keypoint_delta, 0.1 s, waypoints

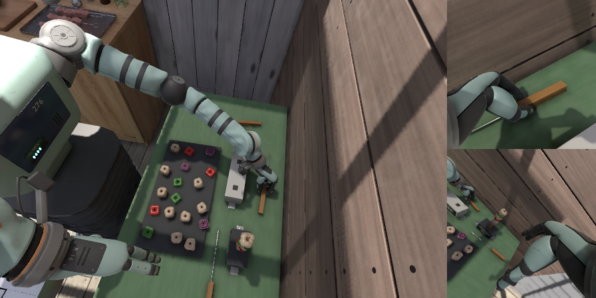R -137 399 26, 0 100 0, 99 0 -17, 81, tips 13 -10 103, 18 89 104, 3 90 105. L 186 737 260, -8 90 -42, -98 0 19, 4, tips 13 -28 104, 14 -51 105, 6 -37 55. Base. Camera 751, 5 86 51, 100 -6 0

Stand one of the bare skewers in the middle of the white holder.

R500500501500500499500500499 L501499499504500500495500501t502485494i502516494m500500499 B500500500
